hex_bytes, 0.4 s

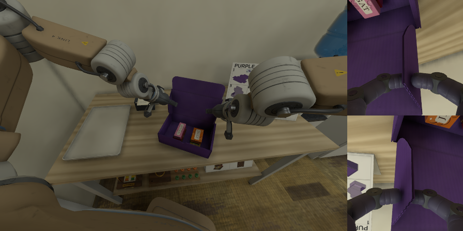R 182 335 352, 7 70 71, -100 0 10, 1, tips 0 -12 129, 0 5 130. L -12 335 418, 41 70 58, -81 0 58, 0, tips 0 15 129, 0 -2 131. Base. Head 19 45. Camera 518, 0 71 70, 100 0 0

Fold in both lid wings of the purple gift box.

A3F8977835DB8025CEFFF8007E881880081E816A507517809E8804A02FFF80080C80B8007F280D800800800800800
